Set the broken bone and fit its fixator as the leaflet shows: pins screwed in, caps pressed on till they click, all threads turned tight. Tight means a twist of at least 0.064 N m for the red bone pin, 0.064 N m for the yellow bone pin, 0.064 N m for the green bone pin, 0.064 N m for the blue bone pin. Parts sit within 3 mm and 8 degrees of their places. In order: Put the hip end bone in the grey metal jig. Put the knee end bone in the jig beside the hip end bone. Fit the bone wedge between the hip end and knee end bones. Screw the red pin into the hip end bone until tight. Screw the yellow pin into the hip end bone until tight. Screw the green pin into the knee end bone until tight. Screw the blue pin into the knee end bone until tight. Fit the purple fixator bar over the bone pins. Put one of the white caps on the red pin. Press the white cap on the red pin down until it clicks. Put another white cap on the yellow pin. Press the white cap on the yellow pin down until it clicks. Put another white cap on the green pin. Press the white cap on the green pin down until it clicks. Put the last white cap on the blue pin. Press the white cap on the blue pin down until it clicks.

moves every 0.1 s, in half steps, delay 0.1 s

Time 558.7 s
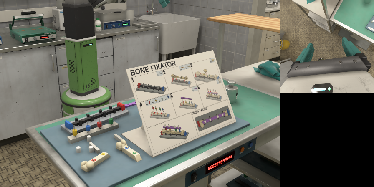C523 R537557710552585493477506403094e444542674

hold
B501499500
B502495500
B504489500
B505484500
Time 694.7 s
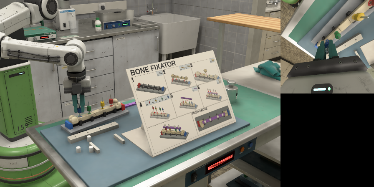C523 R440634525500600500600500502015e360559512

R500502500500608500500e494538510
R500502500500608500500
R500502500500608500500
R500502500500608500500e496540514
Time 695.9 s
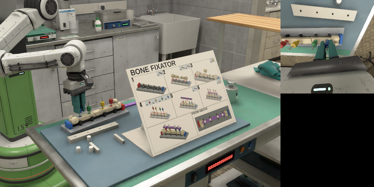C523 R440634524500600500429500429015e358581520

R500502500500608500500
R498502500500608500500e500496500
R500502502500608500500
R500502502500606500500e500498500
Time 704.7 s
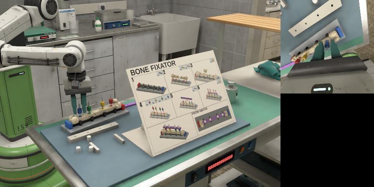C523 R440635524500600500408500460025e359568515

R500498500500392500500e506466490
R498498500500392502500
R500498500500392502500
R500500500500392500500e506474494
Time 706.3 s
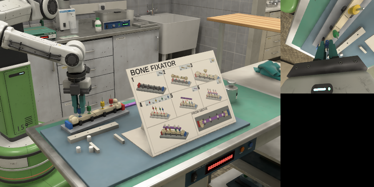C523 R440634525500600500600500492015e364546510

R500500500500500500500
hold
hold
R500500500500546500500
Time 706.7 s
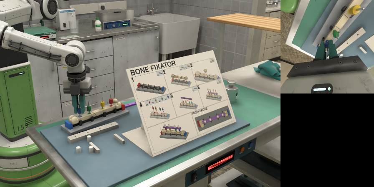C523 R440634525500600500600500493015e365546510

R500500500500590500500e490526504
R500500500500608500500
R500500500500610500500
R500500500500610500500
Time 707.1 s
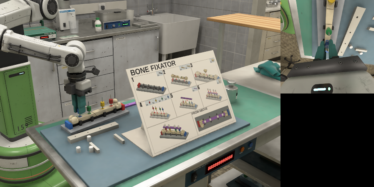C523 R441635524500600500577500436015e363550510

R500500500500610500500e490530506
R498500500498612500500
R498500502498612500500
R498500502500610500500
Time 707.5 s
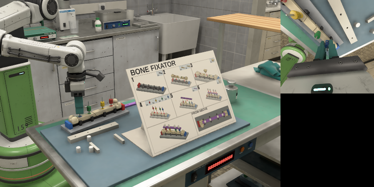C523 R441635524500600500506500400015e362555511

R500500502500610500500e490540510
R500500502500610500500
R500500502500610500500
R498500500500610500500
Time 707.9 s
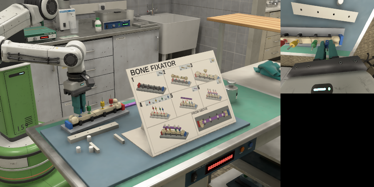C523 R441635524500600500432500427015e360563513

R498500500500610500500
R498500502500610500500
R500500502500610500500
R500502502500610500500e498548518
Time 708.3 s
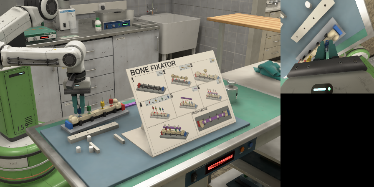C523 R440635524500600500400500499015e358570516

R500502502502610500500
R500502500500612500500
R500500500500610500500
R500500500500610500500
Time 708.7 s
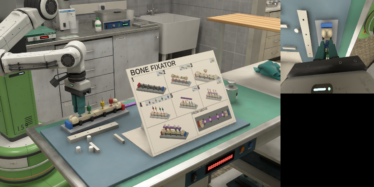C523 R440635524500600500431500572015e358580520

R500500500500604500510
R500500500500574500509
R500500500498540500500
R500500500498516500500
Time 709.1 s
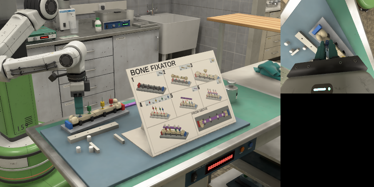C523 R440635524500600501484499599015e358588524

hold
hold
hold
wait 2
R500500502500458500500
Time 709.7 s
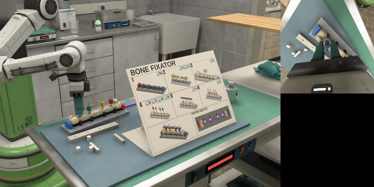C523 R440635524500600500491500600024e359589524

R500500502500414500500e496466482
R500498500500396500500
R500498500500396502500
R500500498500396502500
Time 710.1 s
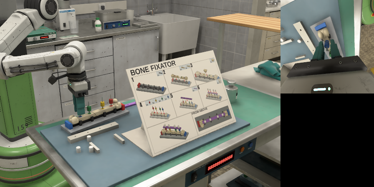C523 R440635525500600500444500583024e358583521

R500500500502394500500
R500498500502394500500e500464486
R500498500500394500500
R500500500500396500500
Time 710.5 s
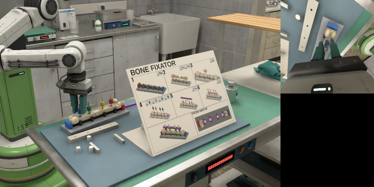C523 R440635524500600500402500520024e358574517

R500500500500396500500
R500500500500394500500
R500498500500394500500e504468490
R500498500500396500500
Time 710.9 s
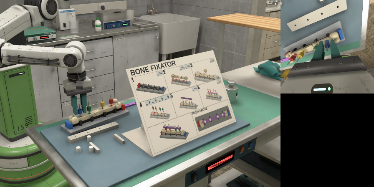C523 R441635525500600500416500446024e359565514

R500500502500396500500
R498500500500394500500
R500500500500394502500
R500498500500394502500e508472492
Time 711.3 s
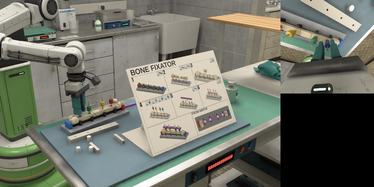C523 R440635525500600500477500403024e360558512

R500498500500394500500
R500498500502396500500
R500500500500396500500
R500500500500394500500
